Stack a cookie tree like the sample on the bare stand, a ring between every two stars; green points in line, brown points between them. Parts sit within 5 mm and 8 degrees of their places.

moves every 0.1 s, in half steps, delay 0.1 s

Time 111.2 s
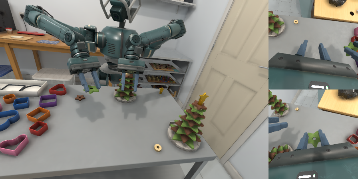C531 R471572355547570447426500433036e383523422 L508573355505576435400503496040e561511437

R560454580500488500500 L567534419484480500500e493532480
R566454578500488500500 L569534420484482500500
R568456576500488500500 L570536422484482500500
R571456577500486500500 L572538421484480500500
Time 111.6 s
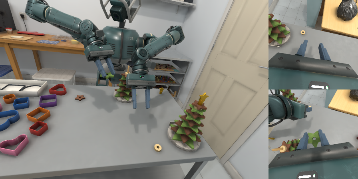C531 R484562371551571451432500427036e385516424 L521580339514569429402502482040e560519433

R569460578502486499500 L567540422486480499500
R566464578503488500500e541460505 L563544426486484499500e484570475
R556474578501492502500 L552550440489488499500e485572479
R547484573500494500500 L540552458
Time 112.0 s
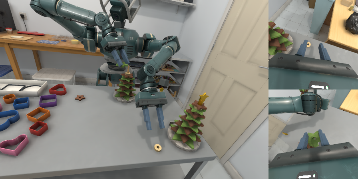C531 R498554387555571456438500421036e393508424 L535589323524562425405500470040e557531428

R530498553 L520542477497498500500
R517508533 L508532491
R509510513500498500500 L502518499
R504510505 L498510501
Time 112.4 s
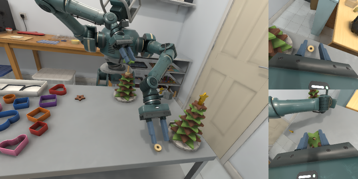C531 R503553397556571457440500420036e399503425 L539597319526560424405500468040e554541426

R502508499 L498506501
hold
hold
R500500500
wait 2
R503504500 L502516499
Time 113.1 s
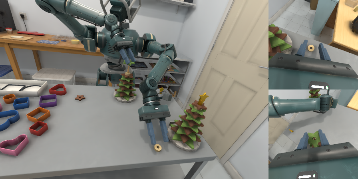C531 R504555397557571458440500420036e399503425 L539598319525560424405500468040e554541425

R504510502 L504530499500498500500
R503514500 L504536499
R502516499 L502528499499500498497
R500520500 L500520500
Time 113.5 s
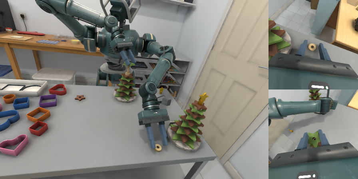C531 R504557397557571458440500420036e400504424 L539603319526560424406500467040e553544425

R500528500 L500510500500500500500
R500536500 L500502500500500500497
R500542500
R500536500e506508492 L500500500500500500497
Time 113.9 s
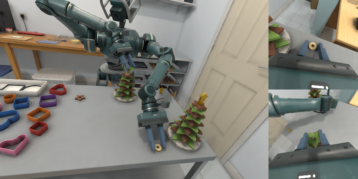C531 R504563397557571458440500420036e401506422 L539605319526560424405500468034e553546425

R498526501500500500510
R498512501 L503500500500500500497
R500504500
L500500500500500500497
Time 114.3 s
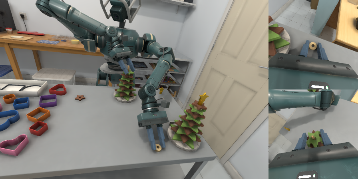C531 R504568397557571458440500420046e402507421 L539605319526560424405500468028e553546425

hold
L500500500500500500497
L500500500
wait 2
R483482511 L498474504
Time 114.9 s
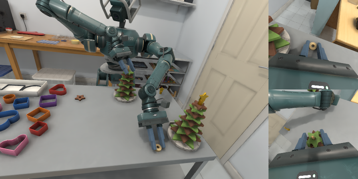C531 R504568397557571458440500420046e402507421 L539605319526560424405500468026e553546425

R464464523500498500500 L495448510500502500500
R438458535500490500500 L486428533500510500500
R416472537500482500500 L474430559500520500500e560422527
R404502529500476500500 L467434575500528500500e570416542
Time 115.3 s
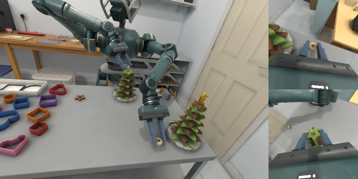C531 R497562402558571459442500418046e393507426 L538596322524560424404500470026e558539427

R400528515500472500500 L464440584500534500500
R403548494500472500500 L465446585500538500500
R407552474500472500500e415590551 L463450586501538502500
R411554460498470501500 L462450588502538499500
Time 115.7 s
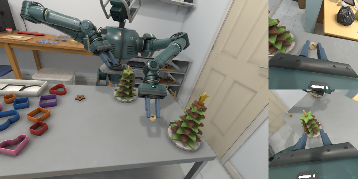C531 R477566405565570471459500409046e369522436 L531583338506559420400500493026e572524436

R417554452498470501500 L461450586502538499500e548458556
R419556445498470501500 L461450586500540500500e544460557
R422554443498470501500 L462450588501540502500e541464560
R425556443498470501500 L463450589500538500500e537466558
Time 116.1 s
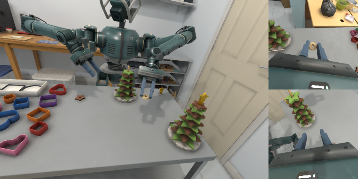C531 R459577396570570485479501402046e358537444 L523573356484560421402500520026e583516448

R430562446498472501500 L462450588502538499500e531468558
R444564456498478501500 L460450589502538499500e527470559
R458560470498486501500 L460452589500540500500e525478557
R479546484498492501500 L462452588500538500500
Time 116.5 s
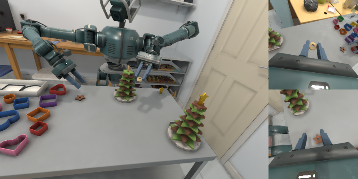C531 R445590385571570499498501400046e358542443 L515562375464560429411501546026e590509460

R492532494 L462454588500538500500
R499520498 L464466584500530500500
R499510498 L469480574501522502500
L474496553503512500500e505494515
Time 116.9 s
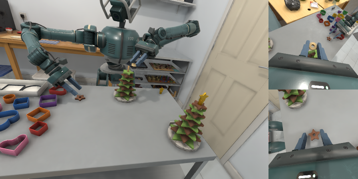C531 R442597383571570501501500400046e359544441 L507553393447560440425501566026e595508470

L482508528500506500500
L488512510500502500500
L494510502
L497506500
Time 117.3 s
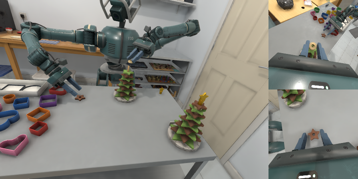C531 R442598383571571501501500400046e359544441 L503553400444560443429501571026e596507471

hold
hold
hold
R503516503 L495506497
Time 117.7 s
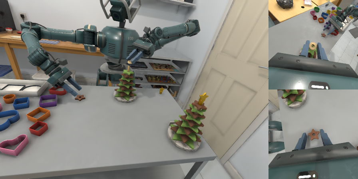C531 R442598383571571501501500400046e359544441 L503554400444560443429500571026e596507471

R504530505 L491512492
R503536503 L492516494
R500530500500500500497 L497516497
R500520500 L500520500
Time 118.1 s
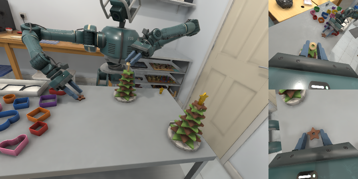C531 R443603384571571501501500400046e359545440 L501557399444560443429500571026e594506469

R500510500 L500524500
R500502500500500500497 L500528500e498504491
R500500500 L500528500e498504491
R500500500500500500497 L500526500
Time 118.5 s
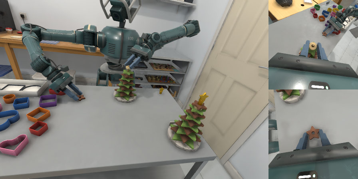C531 R442605384571571501501500400040e360546440 L501562399444560443429500571026e594508467

L500520500500500500510
R500500500500500500497 L500512500
hold
R500500500500500500497
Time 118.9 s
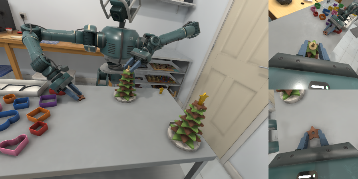C531 R442605384571571501501500400034e360546440 L501565399444560443429500570036e594509465

hold
R500500500500500500497
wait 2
R501476502 L515486514
R508450503500502500500 L533474527502502499497
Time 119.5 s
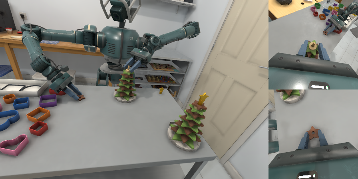C531 R442605384571571501501500400032e360546440 L501565399444560443429500571036e594509465

R526428509498508501500 L555474537502508496500e552532564
R543424513500516500500 L569488541504516489497e564568563
R558422516500522500500e501464504 L578504539507524486497
R568422521502526499500 L581516536507530484500
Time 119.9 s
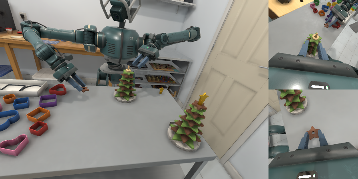C531 R449591385571571495493500400032e359543442 L513561407442564449435502576030e604516477

R573424524502528499500 L584528531509532482500
R576428524502528499500 L584536528509532482500
R575430523500528500500 L582540525509532482500
R575430523500528500500 L582542522507532481500
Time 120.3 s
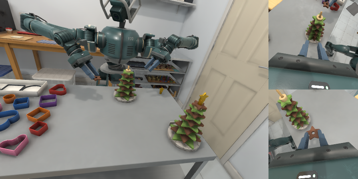C531 R464575390568571481474500403032e362533439 L530567414441573466454503589030e612530488

R576430524502528499500 L582544522507532481500
R577430526502528499500 L579546522509532482500e506514516
R579434528502530499500 L578550523509530482500e503508513
R580440526502530499500 L573554521506530482500
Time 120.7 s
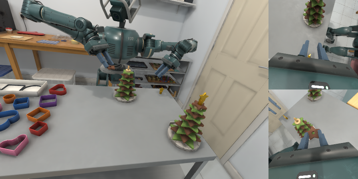C531 R480560395563571468455499411032e372518434 L547576419444582484476502597030e614536492

R579458525502524499500e588416496 L561556516505524485500
R573476524502518499500 L543552511505514490500
R554496517502512499500 L521540506502506496500
R535506510 L507528502
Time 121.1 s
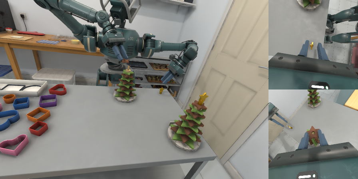C531 R496553400557571458441500419032e390500433 L559587422450586495490500600030e614539494

R515510503 L500518500
R506508500 L499510498
R502506499
R502506499 L500502500
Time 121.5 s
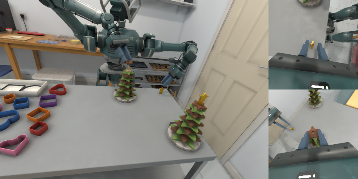C531 R499554401556571458440500420032e396498432 L559591422450586495491500600030e615540494

hold
hold
hold
R503504500 L497516500
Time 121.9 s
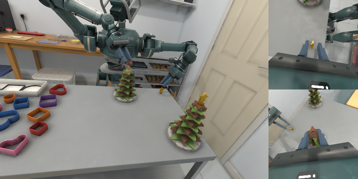C531 R499555401557571458440500420032e396498431 L559591422450586495491500600030e615540494

R507510499 L497536500500498500500
R507514499 L497550500
R503516500 L500556500500498500500
R498520501 L498548501
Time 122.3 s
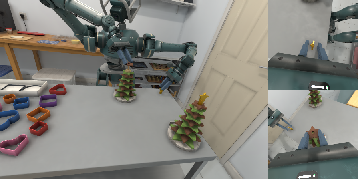C531 R500557400557571458440500420032e397498431 L558599422450586495490500599030e615541494

R500524500 L500534500499500498497
R500526500 L500518500
R500526500500500500510e508502494 L500510500500500500497
R500518500
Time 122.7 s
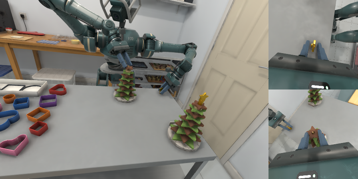C531 R500562401557571458440500420032e398499429 L558605422450587494490501599024e615543493

L500500500500500500497
hold
L500500500500500500497
hold
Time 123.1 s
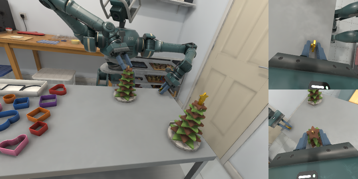C531 R500564401557571458440500420042e399499428 L558605422450587494490500599019e615543493

L500500500500500500497
hold
L500500500500500500497
R498498501 L500496500
R487486509 L497472497
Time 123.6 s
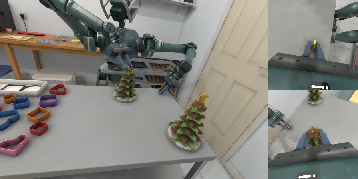C531 R500563401557571458440500420042e399499428 L558605422450587494490500599016e615543493

R472472516500500500518 L490444495500498500500
R449460517 L470422489500496500500
R429458516 L448414482500494500500
R413466506e405530549 L432414476500494500500
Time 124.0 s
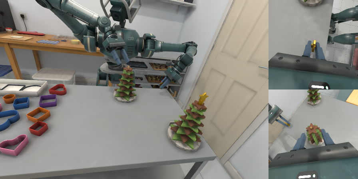C531 R493557404557571458440500420058e392499433 L554593420450587493488500599015e614541492

R407478495 L427418473500492500500
R407486487 L424420470501492502500
R408492484 L422420470501490502500
R415496483 L422422470500490500500
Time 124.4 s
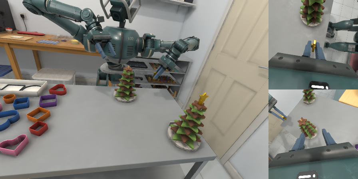C531 R473553403557571458440500420060e372509442 L539576414451587491482500598015e611531482

R428498483 L423424471500492500500
R447500487498502501500e467538529 L422426470498492501500e453440448
R467500492e481522521 L420428468498492501500e448440452
R483500496e491510511 L422442470498492501500e444446453
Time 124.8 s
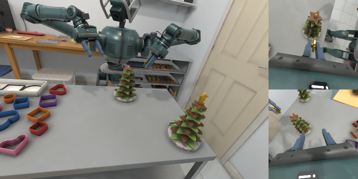C531 R460552400557571458440500420060e360521450 L523560408452587487475500597015e602519470

L424460470501494502500
L441482477501496502500
L464502486
L485510495
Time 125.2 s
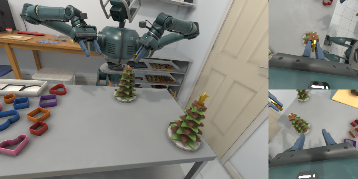C531 R458552399556571457440500420060e359523451 L509553402452587486472500596015e591510460

L496510498
L499508498
L500506500
hold
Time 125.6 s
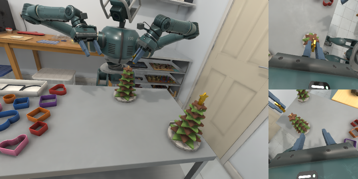C531 R459552399556571457440500420060e359523451 L507555402452587486472500596015e590511459

hold
hold
L486502496
L472504492
L468504490
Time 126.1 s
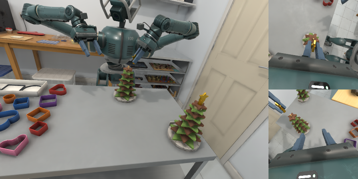C531 R459552400556571457440500420060e359523451 L507555402452587486472500596015e590511458

L475502492
L485502495
L493504498
L498510501
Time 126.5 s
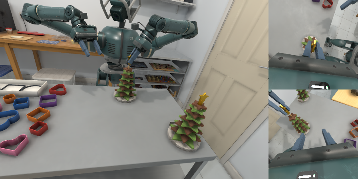C531 R459552399556571457440500420060e359523451 L501556400452587486472500596015e586510455

L501516502
L500518500
L499518498
L500518500
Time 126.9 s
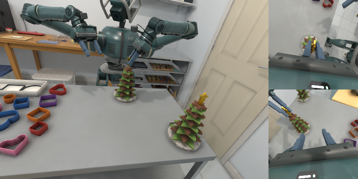C531 R459552399556571457440500420060e359523451 L501558400452587486472500596015e586511454

L500516500500500500514e500498503
L500510500e500496503
L500504500
hold
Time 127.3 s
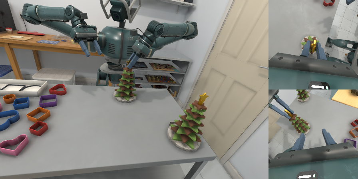C531 R459552399556571457440500420060e359523451 L501562400452587486472500596027e586511454

hold
hold
L511478504
L525454508500500500530
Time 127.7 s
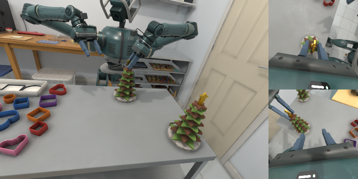C531 R459552399556571457440500420060e359523451 L501562400452587486472500596029e586511454

L543436513
L555432519
L575450526
L590474531e553518562
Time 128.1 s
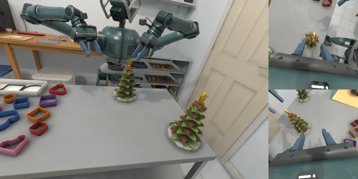C531 R459552399556571457440500420060e359523451 L511548403452587486472500596056e591510460

L598496535e554528567
L596508536
L590514534
L581518531
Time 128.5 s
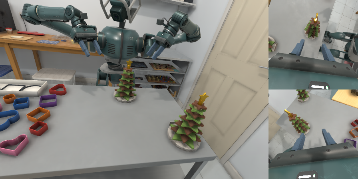C531 R459552399556571457440500420060e359523451 L531548411452586486472500596059e602516474

L561514522
L537510513
L516504507
hold
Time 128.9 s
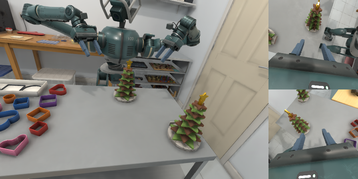C531 R459552399556571457440500420060e359523451 L542550415452586486472500596059e608523482

L500500500499498498500
hold
L499500498500500500500
hold
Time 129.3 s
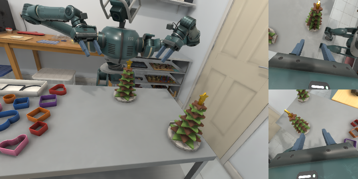C531 R459552399556571457440500420060e359523451 L542550415452587485471500596059e609523483

L500500500
hold
hold
hold
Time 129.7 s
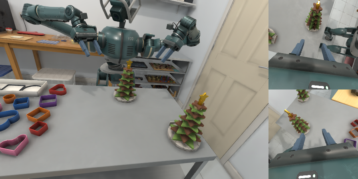C531 R459552399556571457440500420060e359523451 L542550415452587486471500596059e609523483

hold
hold
hold
hold
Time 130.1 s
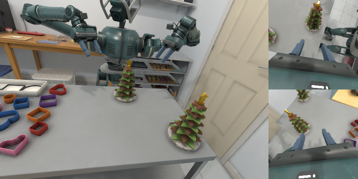C531 R459552399556571457440500420060e359523451 L542550415452587486471500596059e609523483

done
